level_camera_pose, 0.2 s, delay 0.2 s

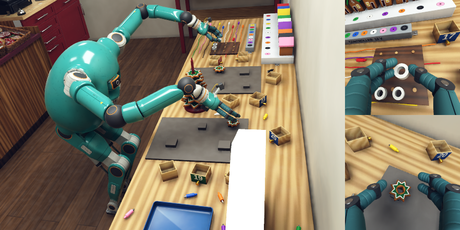R 138 792 1135, 73 68 3, 19 -16 -97, 55, tips 0 -37 145, 12 36 146, -12 36 147. L 173 778 1918, 77 64 -4, -23 22 -95, 20, tips 0 18 145, 12 -17 146, -12 -21 147. Base. Camera 866, -8 56 83, 99 14 0
R534698534573568503519484403055t500500500i500500500m500500500 L543694730577564496477522405020t500500500i500500500m500500500 B500500500

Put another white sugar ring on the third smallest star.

R535698534573568503519484403056 L537686708576564487466522409019t500499500i500499501m500503499
